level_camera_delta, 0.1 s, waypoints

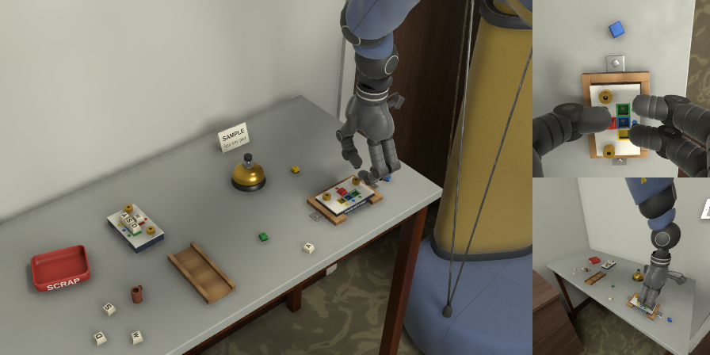R 196 850 1046, 0 100 1, 53 0 -85, 17, tips 0 -21 159, 15 19 160, -15 18 160. Camera 919, 0 64 77, 100 0 0

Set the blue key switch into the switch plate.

R546524537500470500501t500500500i500500501m500500500
